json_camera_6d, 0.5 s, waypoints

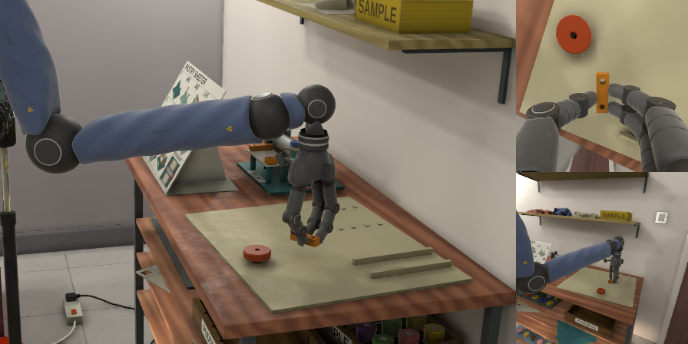R 101 122 1683, -3 95 30, 68 -20 71, 13, tips 0 -18 176, 15 17 178, -15 18 178. Base. Camera 1464, 4 -95 -30
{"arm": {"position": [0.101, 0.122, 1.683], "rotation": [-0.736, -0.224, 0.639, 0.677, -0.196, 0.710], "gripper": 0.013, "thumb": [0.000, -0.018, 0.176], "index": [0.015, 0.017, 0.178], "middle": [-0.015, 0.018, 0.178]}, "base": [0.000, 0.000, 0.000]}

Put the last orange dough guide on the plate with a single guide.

{"arm": {"position": [0.135, 0.054, 1.854], "rotation": [-0.229, -0.300, 0.926, 0.973, -0.038, 0.228], "gripper": 0.000, "thumb": [0.000, -0.007, 0.172], "index": [0.015, 0.009, 0.175], "middle": [-0.015, 0.011, 0.175]}, "base": [0.000, 0.000, 0.000]}
